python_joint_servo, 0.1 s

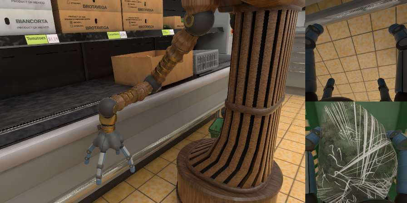R joints 98 40 -141 48 54 -33 -55, 219 -564 60, -9 -3 -100, 59 81 -8, 172, tips 0 -105 180, 97 2 180, 5 86 182, -97 -3 180. L joints -13 45 111 115 -37 -93 11, 293 624 471, 6 5 -100, 51 -86 -1, 195, tips 0 110 179, 110 0 179, 0 -110 179, -110 0 179. Torso joints 103. Camera -405 1072 1052, 64 -69 -33, -74 -67 -3
right.servo_j([1.702, 0.693, -2.457, 0.843, 0.946, -0.580, -0.959])
right.gripper.move(0.172)
right.move_thumb(0.000, -0.105, 0.180)
right.move_index(0.097, 0.002, 0.180)
right.move_middle(0.005, 0.086, 0.182)
right.move_ring(-0.097, -0.003, 0.180)
left.servo_j([-0.224, 0.787, 1.941, 2.014, -0.646, -1.615, 0.200])
left.gripper.move(0.195)
left.move_thumb(0.000, 0.110, 0.179)
left.move_index(0.110, 0.000, 0.179)
left.move_middle(0.000, -0.110, 0.179)
left.move_ring(-0.110, 0.000, 0.179)
torso.move(0.103)

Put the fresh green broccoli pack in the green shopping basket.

right.servo_j([1.715, 0.704, -2.463, 0.872, 0.931, -0.593, -0.944])
right.gripper.move(0.157)
right.move_thumb(0.005, -0.063, 0.184)
right.move_index(0.036, -0.021, 0.175)
right.move_middle(0.004, 0.061, 0.184)
right.move_ring(-0.078, -0.004, 0.184)
left.servo_j([-0.225, 0.788, 1.936, 2.020, -0.649, -1.622, 0.201])
torso.move(0.093)
